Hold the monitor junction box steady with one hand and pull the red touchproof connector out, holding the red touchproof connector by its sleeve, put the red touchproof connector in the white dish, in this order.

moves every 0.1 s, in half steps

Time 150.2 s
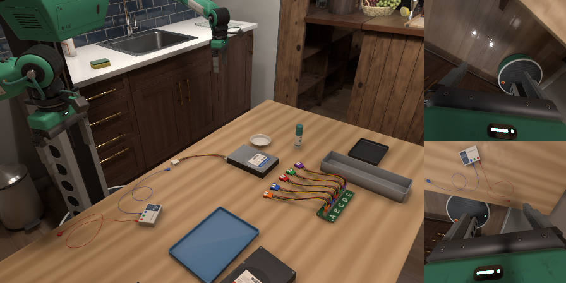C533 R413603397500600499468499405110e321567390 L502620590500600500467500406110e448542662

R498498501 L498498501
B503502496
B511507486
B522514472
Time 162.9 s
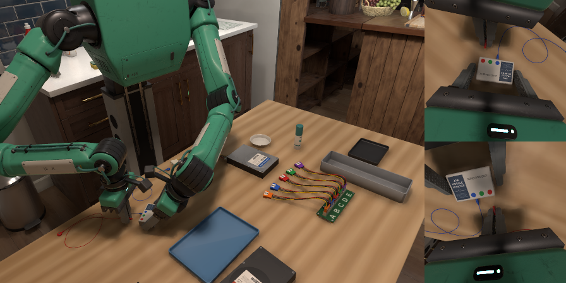C533 R433658399500600500480500402003e341607411 L449659404437576514521500598090e503614488

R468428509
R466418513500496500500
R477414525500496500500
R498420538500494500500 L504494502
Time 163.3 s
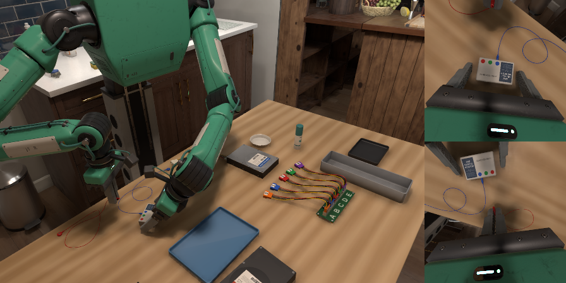C533 R427642403501600500483500402003e334597408 L448659404437577514521500598092e503614488

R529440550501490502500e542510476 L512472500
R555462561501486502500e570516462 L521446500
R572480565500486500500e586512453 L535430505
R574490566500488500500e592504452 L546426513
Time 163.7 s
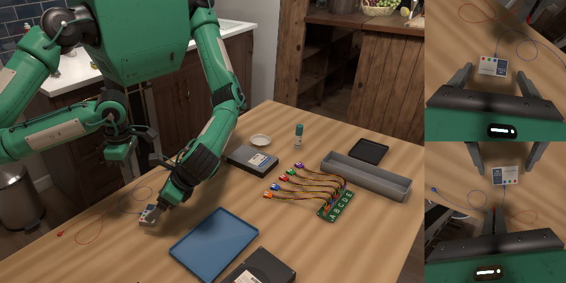C533 R439635415500600500492500400003e347599400 L454648404437577514521500598092e508613488

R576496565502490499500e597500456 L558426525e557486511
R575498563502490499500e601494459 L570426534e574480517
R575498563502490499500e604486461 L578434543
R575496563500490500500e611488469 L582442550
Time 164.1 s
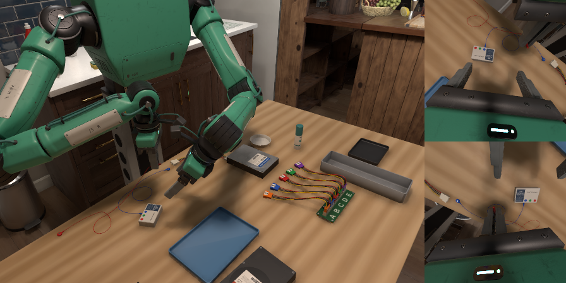C533 R455634428500600500499500400003e369598392 L469634411437577513521500598092e522610492

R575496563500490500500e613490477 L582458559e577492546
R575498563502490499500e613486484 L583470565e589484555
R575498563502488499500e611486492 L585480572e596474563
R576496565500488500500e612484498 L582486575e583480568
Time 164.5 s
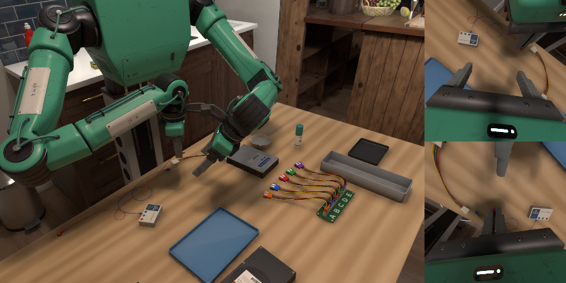C533 R471634440500600500507500400003e393596388 L487628425437577513521500598092e540607504

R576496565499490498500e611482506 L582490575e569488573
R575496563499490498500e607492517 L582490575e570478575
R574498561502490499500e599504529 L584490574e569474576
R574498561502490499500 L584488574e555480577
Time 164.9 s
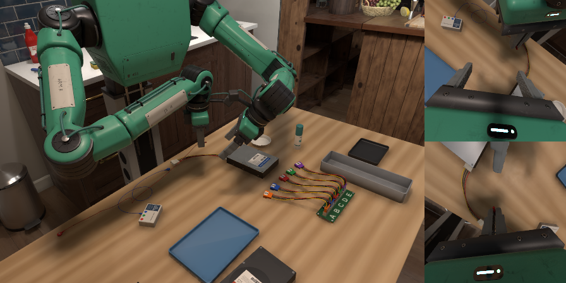C533 R487634453500600500514500401003e416594392 L504626440437577513521500598092e555603520

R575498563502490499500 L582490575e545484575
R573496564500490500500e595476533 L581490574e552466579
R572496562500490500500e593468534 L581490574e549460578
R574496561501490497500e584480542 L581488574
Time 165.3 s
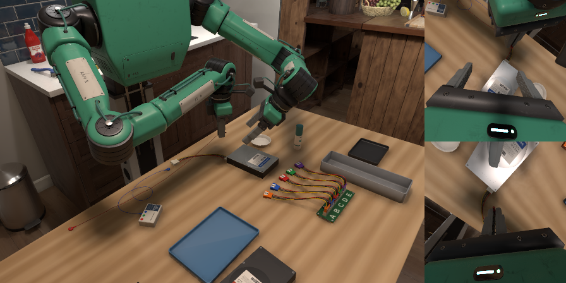C533 R501634464500600500521500402003e437591399 L520625454437577513521500598092e566597538

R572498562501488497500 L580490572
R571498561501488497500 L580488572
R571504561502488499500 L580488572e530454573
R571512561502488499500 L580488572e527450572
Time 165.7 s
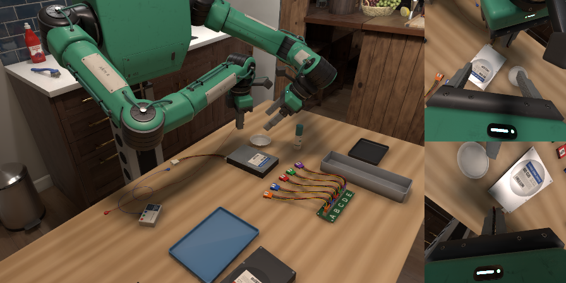C533 R517635477500600500529500404003e452590411 L537623469437576514521500598092e572591554

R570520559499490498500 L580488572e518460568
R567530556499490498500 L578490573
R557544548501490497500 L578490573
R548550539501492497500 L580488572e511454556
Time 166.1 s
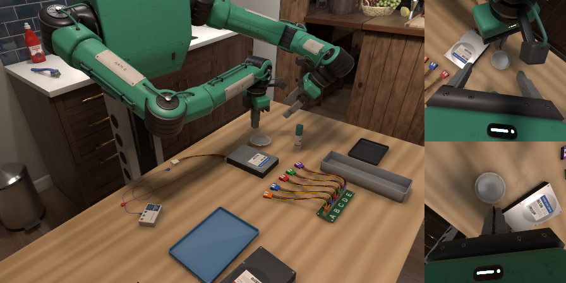C533 R533643490500600500537500407003e464590426 L557621487437576514521500598092e575583569

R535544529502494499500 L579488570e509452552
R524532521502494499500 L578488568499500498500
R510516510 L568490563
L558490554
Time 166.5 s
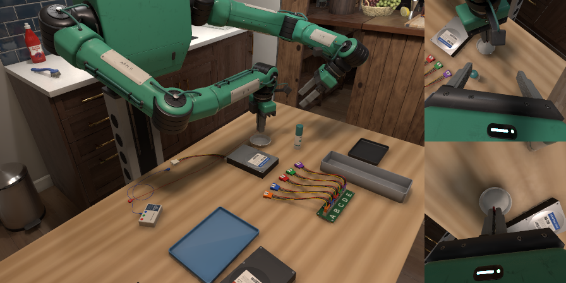C533 R538649494500600500540500408003e467592433 L573619501437576513521500598092e575575580

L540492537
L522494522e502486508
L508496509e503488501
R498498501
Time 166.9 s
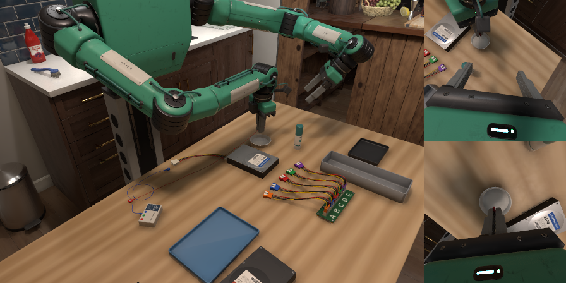C533 R538648494500600501540500408003e467592433 L578618505437576513521500598092e576572583

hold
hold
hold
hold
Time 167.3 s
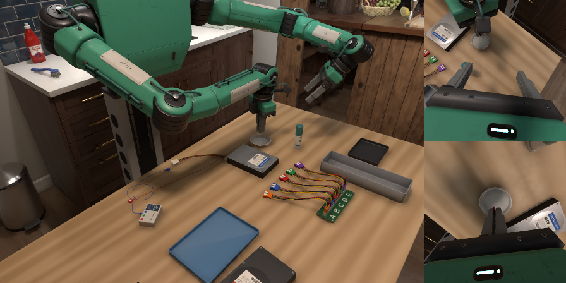C533 R538649494500600501540500408003e467592433 L578618505437577513521500598092e576572583

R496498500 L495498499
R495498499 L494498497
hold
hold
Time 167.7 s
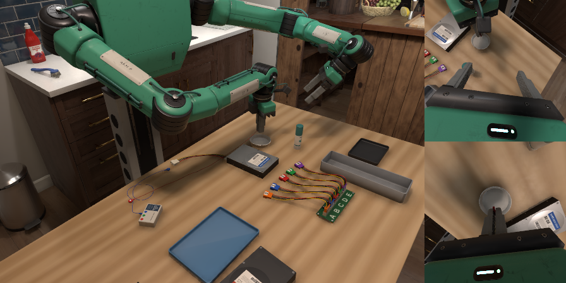C533 R538649493500600501540500408003e467592432 L577618504437577513521500598092e576572583

R497498499
hold
R498504501
R501524502
R502540503498502501500
R501540502
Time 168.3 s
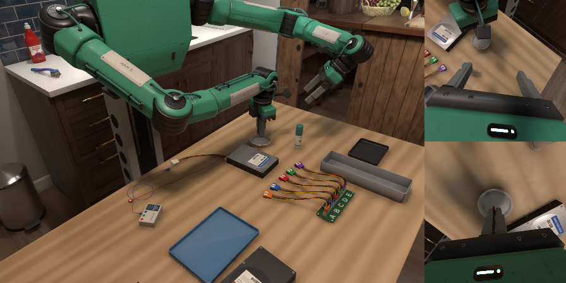C533 R538653494500600500540500408003e467594434 L577618504437577513521500598092e576572583

R500532500
R499528498
R497522499
R497512502
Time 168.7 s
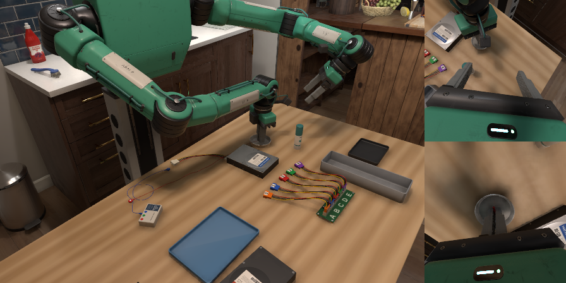C533 R539660494500600500539500408003e466597436 L577618504437577513521500598092e576572583

hold
hold
R497498499499500498515
hold
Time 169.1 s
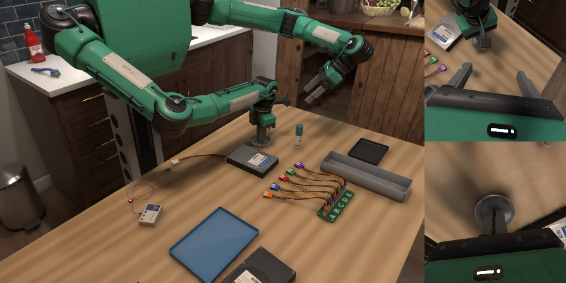C533 R538661494500600499539500408014e466597436 L578618504437577513521500598092e576572583

hold
hold
R497496499
R497480499
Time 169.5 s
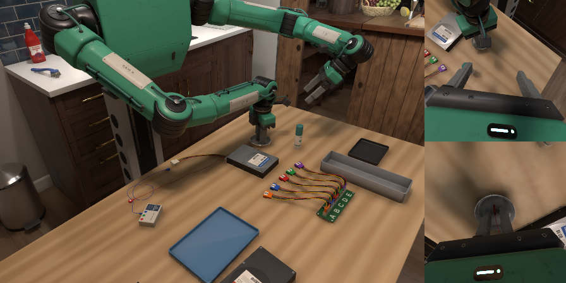C533 R538660494500600499539499408018e466597436 L578618504437577513521500598092e576572583

R497458499500500500515
R497438499e512472489
R497426499500500500525e515464487
R497418499
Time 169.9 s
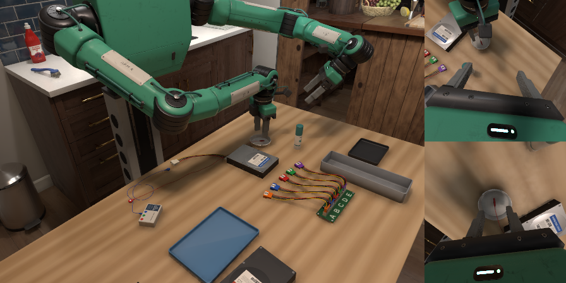C533 R539649494501600499539499408052e468592433 L577618504437577513521500598092e576572583

R496416500500500500508
R496428500
R498446501
R498468501
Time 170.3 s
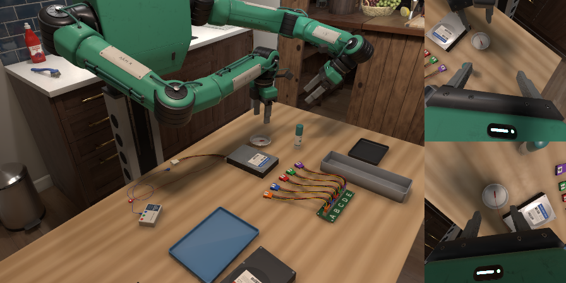C533 R538634494501600499539499408060e470586431 L577618504437577513521500598092e576572583

hold
hold
hold
hold
